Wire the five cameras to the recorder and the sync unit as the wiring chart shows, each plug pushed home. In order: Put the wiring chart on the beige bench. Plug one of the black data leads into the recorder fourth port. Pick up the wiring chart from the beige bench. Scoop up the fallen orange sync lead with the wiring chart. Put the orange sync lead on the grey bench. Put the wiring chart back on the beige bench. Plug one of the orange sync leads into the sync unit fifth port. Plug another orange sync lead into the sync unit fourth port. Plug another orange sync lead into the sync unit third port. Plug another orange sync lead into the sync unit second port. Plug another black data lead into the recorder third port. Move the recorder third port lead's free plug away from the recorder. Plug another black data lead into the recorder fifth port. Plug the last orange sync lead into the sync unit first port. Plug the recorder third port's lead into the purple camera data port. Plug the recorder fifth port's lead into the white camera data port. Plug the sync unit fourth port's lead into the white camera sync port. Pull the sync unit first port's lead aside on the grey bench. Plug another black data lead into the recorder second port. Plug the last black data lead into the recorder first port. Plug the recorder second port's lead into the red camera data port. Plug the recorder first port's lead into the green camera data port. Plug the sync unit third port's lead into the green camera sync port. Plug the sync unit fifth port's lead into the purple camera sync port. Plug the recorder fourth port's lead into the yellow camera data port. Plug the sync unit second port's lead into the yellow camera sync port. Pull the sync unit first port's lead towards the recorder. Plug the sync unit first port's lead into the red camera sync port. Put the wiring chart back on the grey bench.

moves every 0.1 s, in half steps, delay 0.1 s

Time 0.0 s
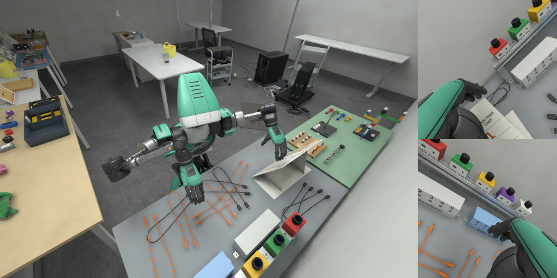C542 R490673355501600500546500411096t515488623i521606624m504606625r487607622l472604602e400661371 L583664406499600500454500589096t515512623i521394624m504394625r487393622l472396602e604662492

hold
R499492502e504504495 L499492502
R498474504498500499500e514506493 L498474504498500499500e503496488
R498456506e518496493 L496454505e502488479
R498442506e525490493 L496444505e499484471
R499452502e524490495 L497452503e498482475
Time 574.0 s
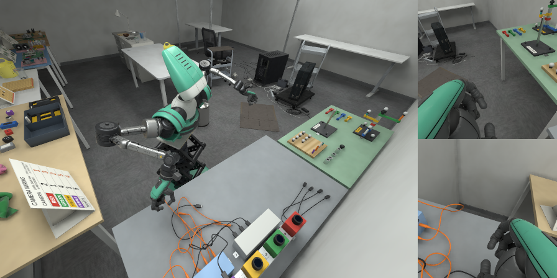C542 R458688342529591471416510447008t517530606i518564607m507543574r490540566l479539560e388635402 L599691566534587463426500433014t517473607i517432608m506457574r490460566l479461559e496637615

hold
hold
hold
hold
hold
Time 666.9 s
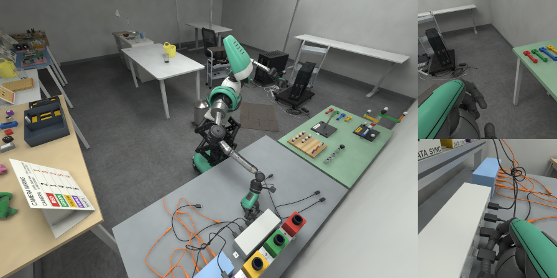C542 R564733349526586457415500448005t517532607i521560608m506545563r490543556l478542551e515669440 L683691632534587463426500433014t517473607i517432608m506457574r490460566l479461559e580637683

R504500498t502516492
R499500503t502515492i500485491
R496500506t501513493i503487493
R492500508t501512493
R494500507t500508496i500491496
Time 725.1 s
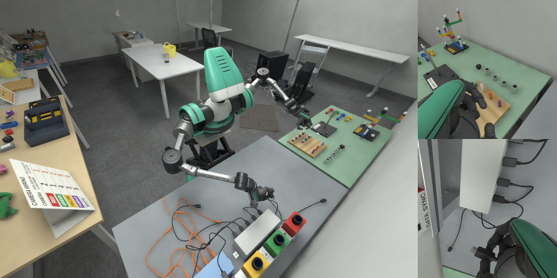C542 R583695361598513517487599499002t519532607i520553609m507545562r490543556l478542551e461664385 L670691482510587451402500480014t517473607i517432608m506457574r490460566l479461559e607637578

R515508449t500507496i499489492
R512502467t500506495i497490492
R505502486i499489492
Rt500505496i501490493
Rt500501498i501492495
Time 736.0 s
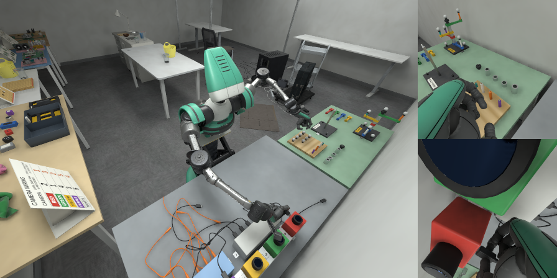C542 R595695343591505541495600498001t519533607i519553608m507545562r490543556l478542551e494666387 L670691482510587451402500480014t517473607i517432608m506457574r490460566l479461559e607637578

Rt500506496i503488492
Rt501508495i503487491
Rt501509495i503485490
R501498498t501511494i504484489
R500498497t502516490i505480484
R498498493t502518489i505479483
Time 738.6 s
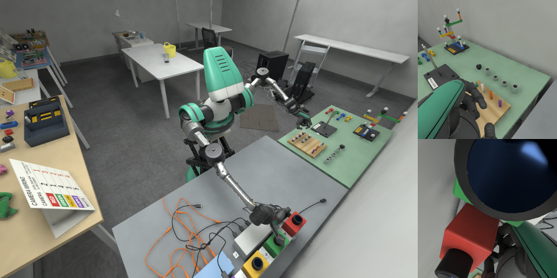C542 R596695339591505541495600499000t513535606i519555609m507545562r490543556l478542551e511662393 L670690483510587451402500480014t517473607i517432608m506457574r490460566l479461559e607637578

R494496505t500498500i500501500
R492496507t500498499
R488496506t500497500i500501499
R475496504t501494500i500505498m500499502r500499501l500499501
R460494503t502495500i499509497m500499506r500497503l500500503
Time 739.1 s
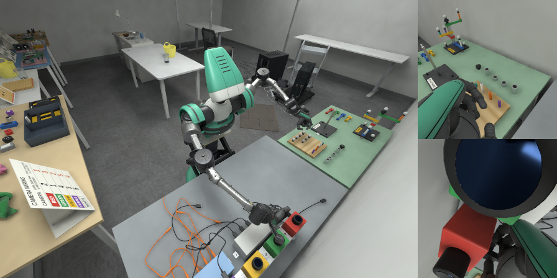C542 R595695340591505540495600498004t513533606i518558610m507545562r490543556l478542551e498665388 L671691482510587451402500480014t517473607i517432608m506457574r490460566l479461559e607637578

R444490508t503498500i499508497r500498506l500499504
R436484519t503501500i499504499m500500506l501497504
R428474536492498507500i500499500m499500506r500500503l501498505
R425468551483498512500i500498501r500500502l500500503
R428462564475498517500t501501500m500500504r500500502l500500503
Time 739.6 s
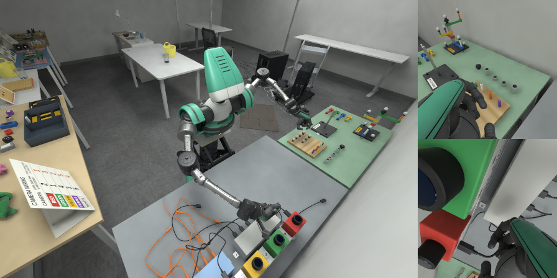C542 R582692343591507540494600496011t516529606i517566607m507544570r490540562l478539556e477665384 L671691482510587451402500480014t517473607i517432608m506457574r490460566l479461559e607637578

R433460567473498520500m500500502r500500502
R438462571471496523500r500500502
R440462570471496523500r500500502l501500501
R445468571471498523500r500500502
R450470567471498523500
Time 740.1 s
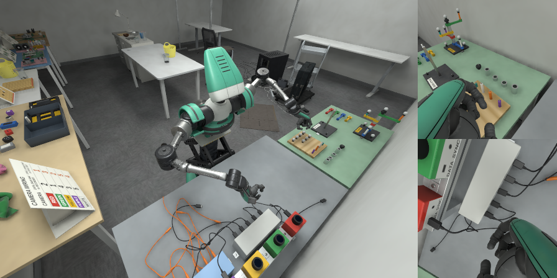C542 R565684360588531536478594473009t517530606i517565608m506544574r490540565l478539559e453657387 L671691482510587451402500480014t517473607i517432608m506457574r490460566l479461559e607637578

R459476562471498523500
R466482552472498521500
R480490530482498514500
R492496511492498507500
hold
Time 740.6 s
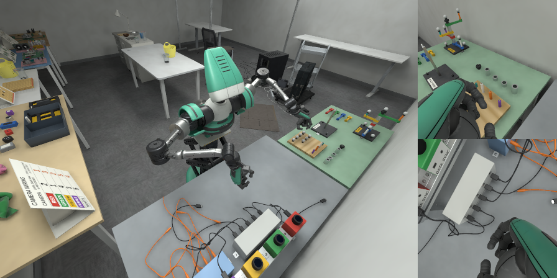C542 R555679373580553527463580453009t517530606i517565608m506544574r490540566l479539560e445653390 L671691482510587451402500480014t517473607i517432608m506457574r490460566l479461559e607637578

hold
hold
hold
hold
B499501506
B499503516
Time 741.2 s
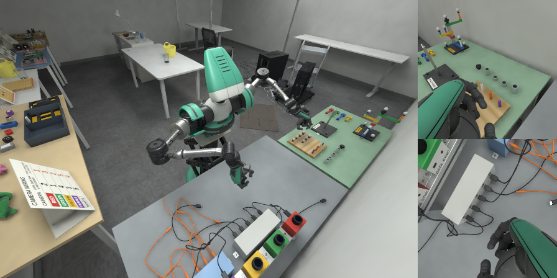C542 R555679373580554527463579452009t517530606i517565608m506544574r490540566l479539560e445653390 L671691482510587451402500480014t517473607i517432608m506457574r490460566l479461559e607637578

B497506529
B496508540
B495510551
B494512561
B493513570
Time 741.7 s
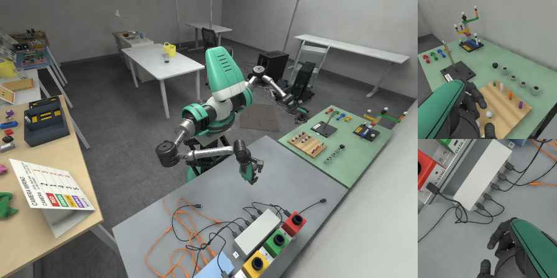C542 R570679381576554536468579448009t517530606i517565608m506544574r490540566l479539560e459653387 L673691503515587453405500470014t517473607i517432608m506457574r490460566l479461559e600637591

B492514577
B492515582
B491517584
B491516586
B491516585
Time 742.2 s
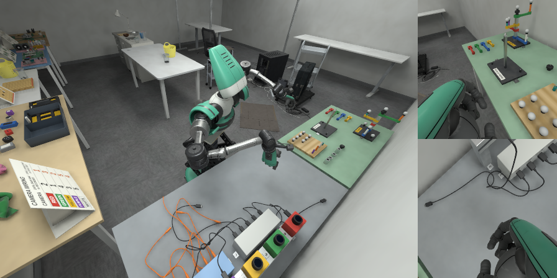C542 R602680409564554554483579442009t517530606i517565608m506544574r490540566l479539560e494653385 L670691553527587458416500446014t517473607i517432608m506457574r490460566l479461559e576637619

B491515582
B492515577
B493514571
B494512563
B495510553
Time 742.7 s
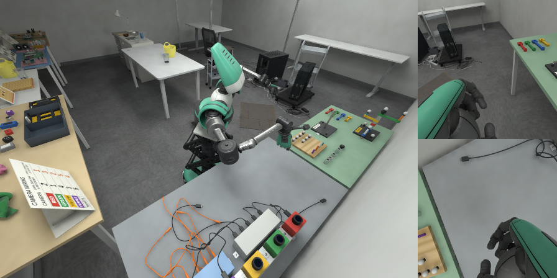C542 R627679446547554570499579439009t517530606i517565608m506544574r490540566l479539560e530653393 L653691603538587467434500425014t517473607i517432608m506457574r490460566l479461559e544637641

B496508543
B497506531
B498504519
hold
hold
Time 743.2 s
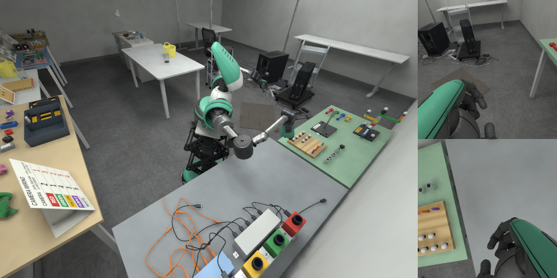C542 R635679466537554576508579440009t517530606i517565608m506544574r490540566l479539560e546653400 L639691625542587473445500416014t517473607i517432608m506457574r490460566l479461559e527637648

hold
hold
hold
hold
R512502472494498499500t500495501i500504500
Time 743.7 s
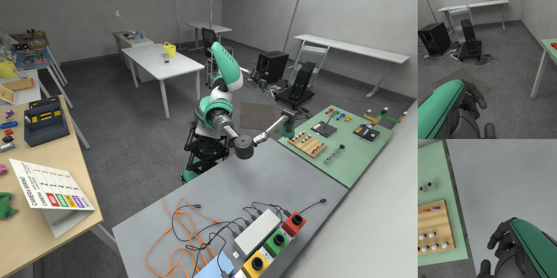C542 R636679466537554576508579440009t517530606i517565608m506544574r490540566l479539560e546653400 L639691625542587473445500416014t517473607i517432608m506457574r490460566l479461559e526637648

R528506441486498498500t500494501i500505500
R539516416479496495500
R542524409473494494500t500498500
R543534403471494494500
R543540405471494494500
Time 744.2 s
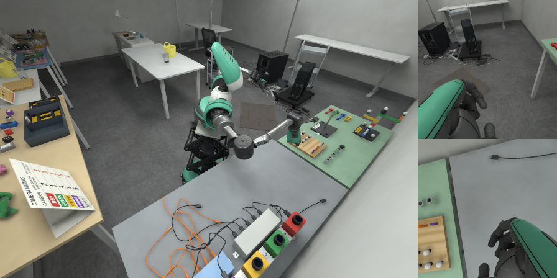C542 R642683452536562569512571430017t517525607i517570608m506544574r490540566l479539560e546653400 L639691625542587473445500416014t517473607i517432608m506457574r490460566l479461559e526637648

R543546407473496492500
R544548409473496492500
R542554409473496492500
R540556411473496492500e508506503
R540560413475496492500
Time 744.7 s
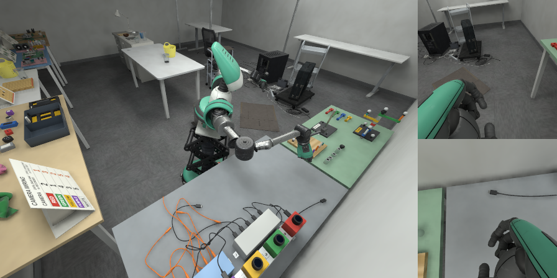C542 R653694428537575555519552417017t517525607i517570608m506544574r490540566l479539560e548656401 L639691625542587473445500416014t517473607i517432608m506457574r490460566l479461559e526637648

R540558415475496492500
R538562416475496492500
R537564418475496492500
R537568420475496492500
R537570420472496490500
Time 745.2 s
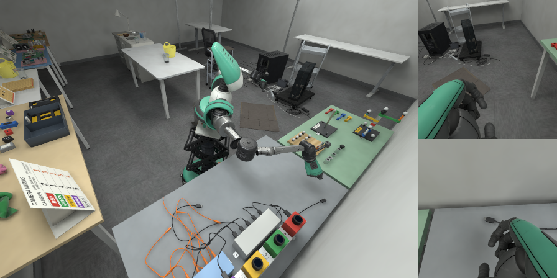C542 R663710406540583540525532409017t517525607i517570608m506544574r490540566l479539560e552659402 L639690625542587473445500416014t517473607i517432608m506457574r490460566l479461559e526637648

R537572422472494490500
R536572424470494488500
R533570431472496488500
R530568439474496490500
R525556452483498492500
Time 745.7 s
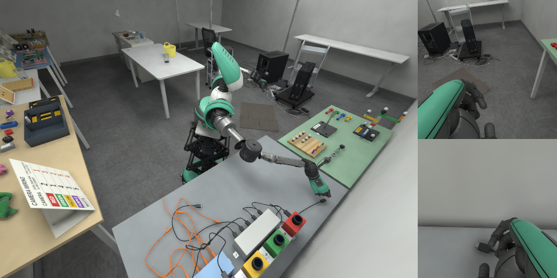C542 R672728386545587522532508405017t517525607i517570608m506544574r490540566l479539560e559666407 L639691625542587473445500416014t517473607i517432608m506457574r490460566l479461559e526637648

R519544463
R509524479
hold
hold
hold
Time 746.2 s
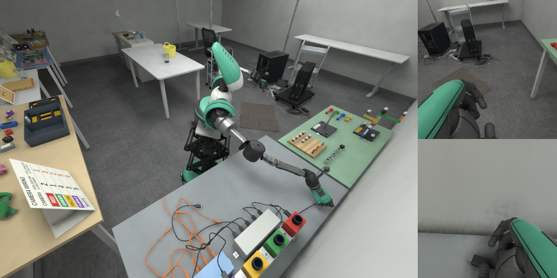C542 R676737377547587516533500405017t517525607i517570608m506544574r490540566l479539560e565672413 L639691625542587473445500416014t517473607i517432608m506457574r490460566l479461559e526637648

hold
hold
R502500502
R505500503
hold
hold
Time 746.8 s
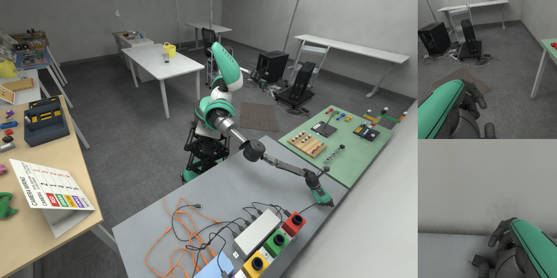C542 R676737378547587516532500405017t517525607i517570608m506544574r490540566l479539560e565672413 L639691625542587473445500416014t517473607i517432608m506457574r490460566l479461559e526637648

hold
R500500500
R500504500
R502510502
R502512502
R503512504
R502510502
